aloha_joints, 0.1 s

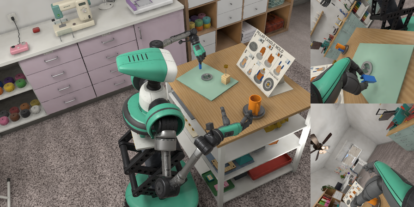R joints -14 41 79 137 -73 59 -99, 351 -363 455, 53 85 8, 85 -53 -4, 96, tips 15 -12 123, 21 106 124, 4 106 125, -13 107 122, -28 104 102. L joints 96 69 -91 50 130 -92 -120, 504 515 104, 21 -2 -98, 10 99 1, 7, tips 15 -29 124, 16 -58 126, 7 -44 67, -10 -40 59, -21 -40 54. Torso joints 203. Base. Camera -90 -1180 1369, 9 74 -67, 96 -24 -14
[1.668, 1.211, -1.587, 0.874, 2.266, -1.606, -2.100, 0.07, 0.015, -0.029, 0.124, 0.016, -0.058, 0.126, 0.007, -0.044, 0.067, -0.010, -0.040, 0.059, -0.021, -0.040, 0.054, -0.238, 0.723, 1.373, 2.391, -1.275, 1.030, -1.726, 1.00, 0.015, -0.012, 0.123, 0.021, 0.106, 0.124, 0.004, 0.106, 0.125, -0.013, 0.107, 0.122, -0.028, 0.104, 0.102, 0.203, 0.000, 0.000, 0.000]

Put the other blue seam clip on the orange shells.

[1.672, 1.211, -1.584, 0.874, 2.264, -1.611, -2.095, 0.00, 0.016, -0.047, 0.119, 0.019, -0.038, 0.119, 0.007, -0.044, 0.064, -0.010, -0.041, 0.058, -0.021, -0.041, 0.052, -0.238, 0.723, 1.373, 2.391, -1.275, 1.030, -1.726, 1.00, 0.015, -0.012, 0.123, 0.021, 0.106, 0.124, 0.004, 0.106, 0.125, -0.013, 0.107, 0.122, -0.028, 0.104, 0.102, 0.202, 0.000, 0.000, 0.000]
